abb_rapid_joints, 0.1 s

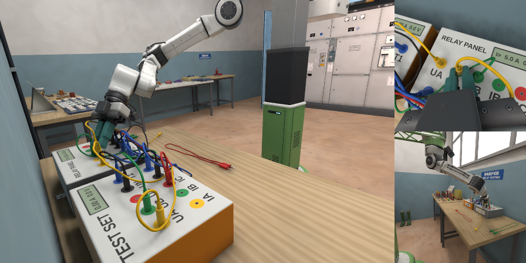R joints 46 67 -111 102 34 -41 43, 936 115 135, 55 39 -74, 59 -81 1, 12. Torso joints 575. Base. Camera 1010 742 335, -52 -80 -31, -83 56 -6
MoveAbsJ [46.2,67.3,-111.1,101.7,33.9,-40.9,43.3], vmax, fine, tool0;
g_MoveTo 11.5;
Set_torso [574.9];
Set_base [0.0,0.0,0.0];

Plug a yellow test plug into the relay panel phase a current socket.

MoveAbsJ [49.4,67.7,-112.2,103.6,34.2,-40.2,42.0], vmax, fine, tool0;
g_MoveTo 0.5;
Set_base [0.0,-0.2,0.0];
